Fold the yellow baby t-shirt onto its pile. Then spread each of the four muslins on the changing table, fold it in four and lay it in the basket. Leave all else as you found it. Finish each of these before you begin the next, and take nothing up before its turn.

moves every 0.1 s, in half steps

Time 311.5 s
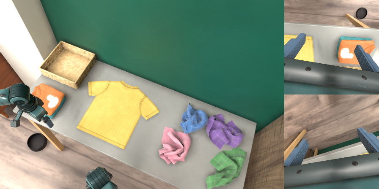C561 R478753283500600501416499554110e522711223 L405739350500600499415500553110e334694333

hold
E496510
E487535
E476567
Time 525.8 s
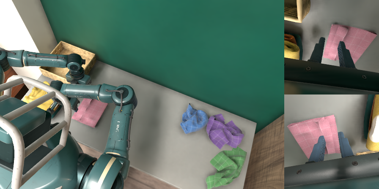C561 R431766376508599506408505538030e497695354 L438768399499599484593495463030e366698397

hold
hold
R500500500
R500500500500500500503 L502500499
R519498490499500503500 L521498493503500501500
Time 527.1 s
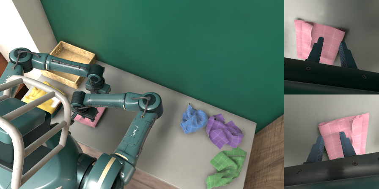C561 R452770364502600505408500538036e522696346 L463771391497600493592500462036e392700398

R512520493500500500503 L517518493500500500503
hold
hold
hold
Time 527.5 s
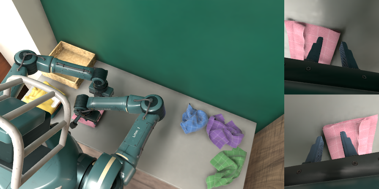C561 R454772363502600505407500538039e523697346 L465774390497600493592500462039e394702398

hold
R530490489498506501496 L499500498502500499500
R560480479496512502494 L498500496502500499497
R572476474494516502500 L498500494502500499497
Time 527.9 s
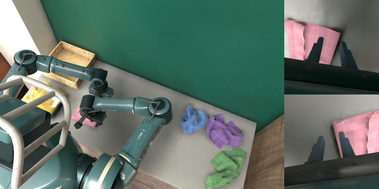C561 R462770360501600503410500543033e530696342 L465774389497600494592500462036e394702398

R570476475494518502500 L495500493502500499500
R569476477496518502500 L494500492502500499500
R569476479496518502497 L495500489502500499500
R569474479498518501500 L495500489504500498500
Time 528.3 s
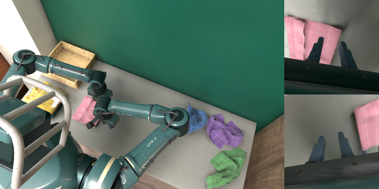C561 R477764355500600501417499555030e544692330 L463774387498600496592500462036e392702398

R569472479497518499500 L495500487
R568470482497520499500 L494502485
R570470486500520500500 L492504486502500499500
R571470487500522500500 L491506484
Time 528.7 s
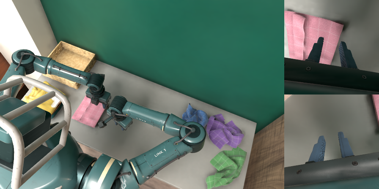C561 R493758351499600500426499567030e555688315 L462774384499600498592500462036e391702398

R570468490499522498500e532480432 L491508480502498499500
R571466494499522498500e528478432 L491510478502500499500
R572466496499524498500 L491512478502500499500
R573464497500524500500 L489512474502500499500
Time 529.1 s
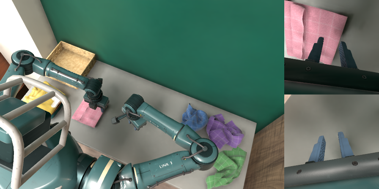C561 R508750350500600500439500579030e561685300 L460776379500600499593500462036e390703398

R567466500500524500500 L489512474502500499500
R540480498 L494508485
R513492501499504498500
hold
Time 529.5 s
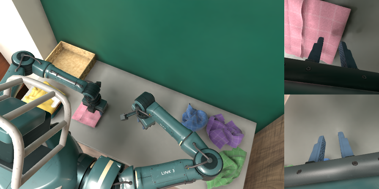C561 R515746350500600500446500584030e563684292 L459778377500600500593500462036e390704398

hold
hold
hold
L500514500
L500528500
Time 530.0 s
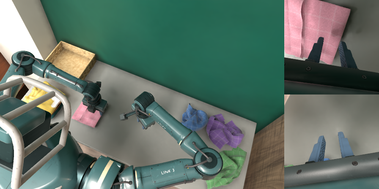C561 R515746350500600500446500584030e563684292 L459779377500600500593500462036e390704398

L500534500
L500530500
L499520498
hold
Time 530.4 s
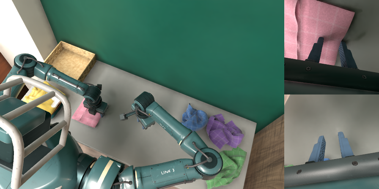C561 R515746350500600500446500584030e563684292 L459784377500600500593500462036e391707397

hold
L498506501500500500490
L496506502499500498490
L494508502499500498490
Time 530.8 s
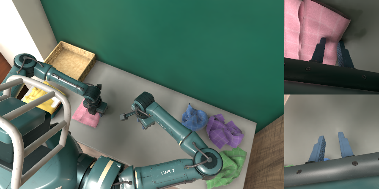C561 R515746350500600500446500584030e563684292 L458784377500600500592500462025e390707397

L494508502500500500490
L494508502
L496508500500500500492
L496508500
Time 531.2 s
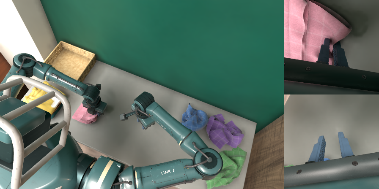C561 R515746350500600500446500584030e563684292 L458784377500600501592501462011e390707397

L496508502499500498497
L496508502
L494508502498500501497
hold
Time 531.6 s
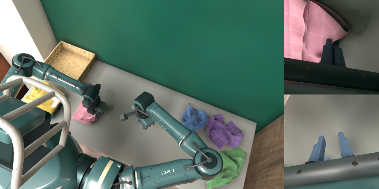C561 R515746350500600500446500584030e563684292 L457784377500600500592500462003e389707398

L494508502
hold
L494508502
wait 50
L494508501
hold
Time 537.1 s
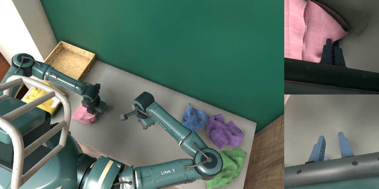C561 R515746350500600500446500584030e563684292 L457784378500600500592500462003e388707398

hold
hold
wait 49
L494494502502498506500e509490501
L493482503505498511500e516480502
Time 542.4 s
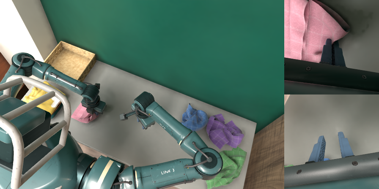C561 R515746350500600500446500584030e563684292 L456783378498600501593502462003e389706398

L494468502505500511500e520472502
L494462502505500511500e516474502
L492460506505500511500e513476501
L491458508505500513500e512470502
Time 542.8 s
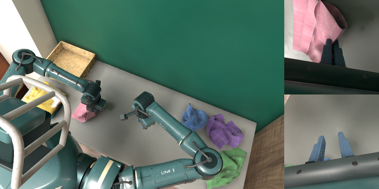C561 R515746350500600500446500584030e563684292 L455775379489599505592512463003e392701398

L489454509505500513500
L485450511505500511500
L480446515507500510500
L477442518509500511500
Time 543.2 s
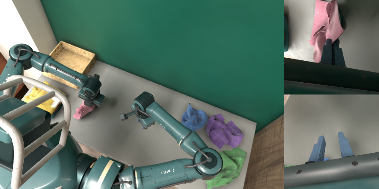C561 R515746350500600500446500584030e563684292 L451763382481598509591521463003e392694399

L476440521509500511500
L475440524508502509500
L474442526508502508500
L475444528508500508500
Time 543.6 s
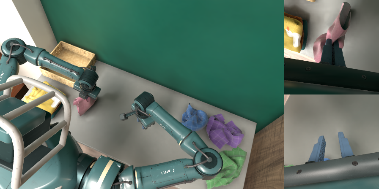C561 R515746350500600500446500584030e563684292 L446750387475596516589529464003e389686399

L477448532506500508500
L479452533505500507500e481466497
L481454538506500504500
L481456543506500504500
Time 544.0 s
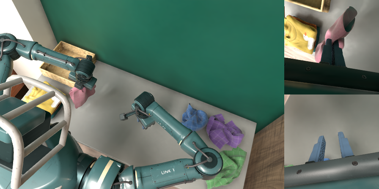C561 R515746350500600500446500584030e563684292 L441740395471594520587534465003e385679398

L484458548506500504500e479458492
L483458553506500504500e482452488
R502500499 L484458555e479468492
L486464554503500501500
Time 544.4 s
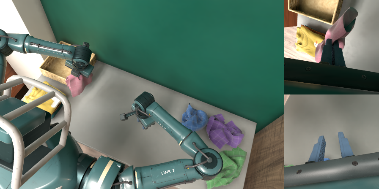C561 R515746350500600500446500584030e563684292 L438731406470593522587537467003e381671396

L491480534
L497492512503500501500
hold
hold
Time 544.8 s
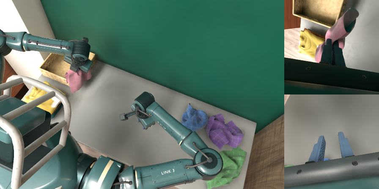C561 R515746350500600500446500584030e563684292 L437729409469592524587537467003e380670396

hold
hold
hold
hold
